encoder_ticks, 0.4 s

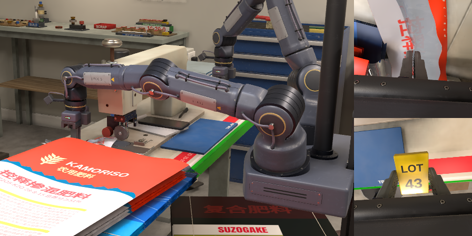R joints -28 30 -63 107 11 49 -36, 401 -366 94, 0 0 -100, 0 -100 0, 54. L joints -3 82 11 17 -33 83 19, 707 154 14, 2 2 -100, 16 -99 -2, 2. Torso joints 428. Base. Camera -225 1556 586, 37 -89 -28, -92 -39 2
1725,2384,1331,3261,2178,2605,1644,54,2010,2981,2176,2239,1677,2995,2261,2,428,0,0,2048

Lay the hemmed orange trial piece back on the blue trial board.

1724,2384,1330,3260,2178,2606,1644,45,2015,2978,2182,2243,1681,2994,2245,6,428,0,0,2048
